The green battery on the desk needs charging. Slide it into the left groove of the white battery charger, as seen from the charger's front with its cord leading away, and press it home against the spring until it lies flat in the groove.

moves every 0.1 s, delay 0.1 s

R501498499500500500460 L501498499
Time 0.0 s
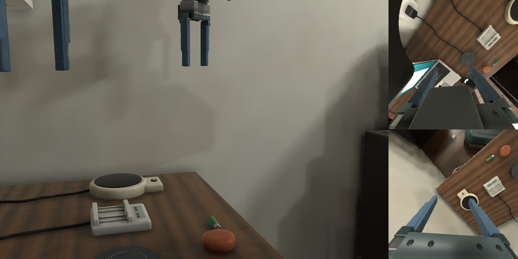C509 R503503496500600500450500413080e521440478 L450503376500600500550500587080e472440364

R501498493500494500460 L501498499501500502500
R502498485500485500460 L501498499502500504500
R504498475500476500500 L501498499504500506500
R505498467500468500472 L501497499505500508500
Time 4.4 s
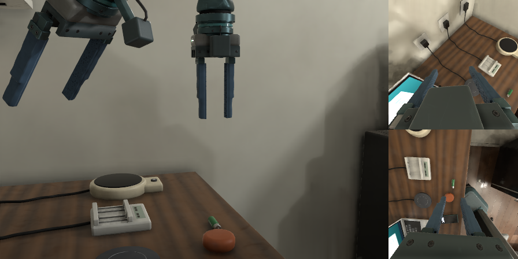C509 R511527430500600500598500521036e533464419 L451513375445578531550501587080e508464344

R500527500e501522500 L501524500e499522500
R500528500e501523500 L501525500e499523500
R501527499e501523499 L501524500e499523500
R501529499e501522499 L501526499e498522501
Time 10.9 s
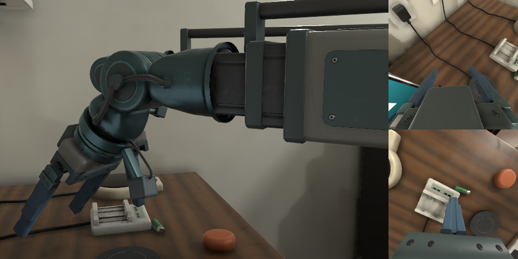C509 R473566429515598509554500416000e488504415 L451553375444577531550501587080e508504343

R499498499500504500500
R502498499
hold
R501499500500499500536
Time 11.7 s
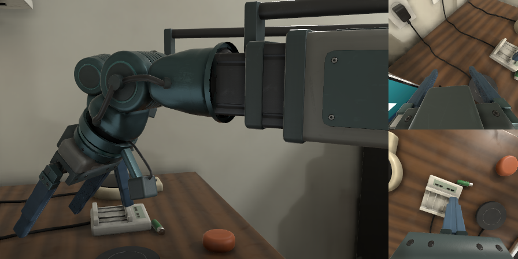C509 R470566428515598509554500416000e485504415 L451553375444576531550501587080e509504343

R515500496496459504500
R515500496495456503500
R516500496495455502500
R517499495495455502500
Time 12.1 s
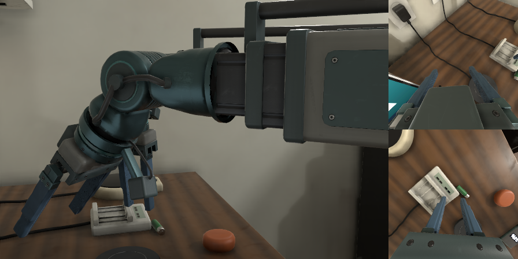C509 R476567427504599509591500459036e498504413 L451553375444576532550501587080e509504343

R516499495495458501500
R515499495495461500500
R512499496496470499500
R509499497497479499500
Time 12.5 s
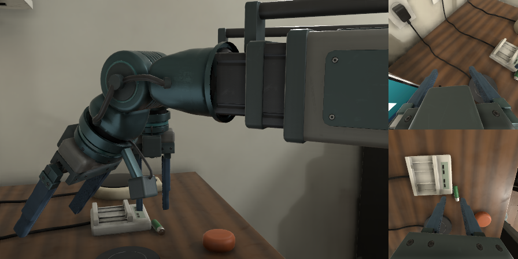C509 R482567425499600503598500519036e507504415 L451553375444576531550501587080e508504343

R505499498498488500500
hold
R501499500
hold
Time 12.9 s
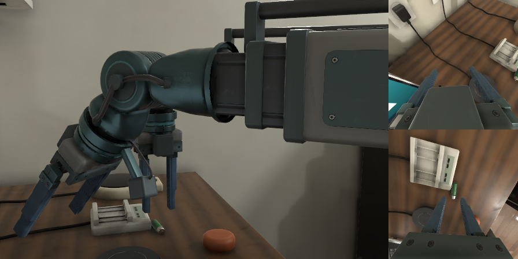C509 R485567424500600499592501539036e509504415 L451553375444576531550501587080e508504343

hold
R501503499e499504499 L501503499e500504500
R501510499e500512499 L501510499e500512500
R501518500e499518499 L501518500e499518500
R501522500e499522500 L501522500e499522501
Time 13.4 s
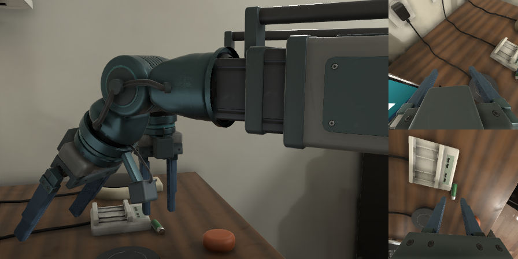C509 R485569424500600500592501539036e509506415 L451555375444577531550501587080e509506343

R501521500e499522500 L501521500e500522500
R501514500e499515499 L501513500e500515500
L501504500
hold
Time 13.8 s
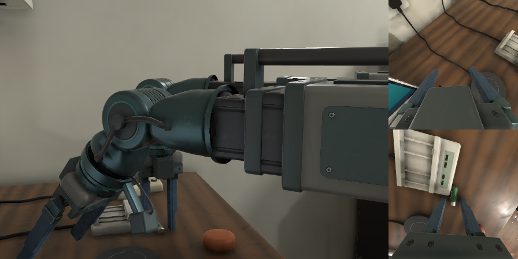C509 R485578424500600500592500539036e509515416 L451563375444576532550501587080e509515343

hold
hold
R500499499500500500464
hold
hold
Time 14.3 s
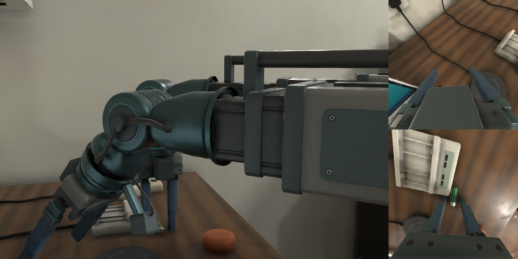C509 R485578424500600499592500539036e509515416 L451563375444577531550501587080e509515343

hold
hold
hold
R501499500
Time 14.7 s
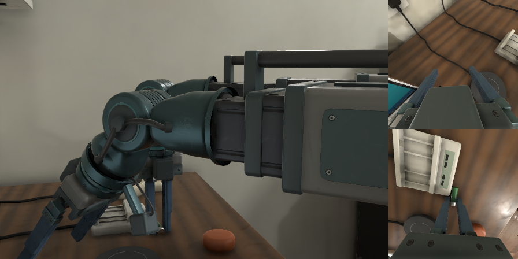C509 R485578424500600499592500539018e509515416 L451563375444577531550501587080e509515343

hold
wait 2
R501497500 L500497499
R501491500e500493499 L500491499e500493500
R501483500e500484499 L501483500e500484500
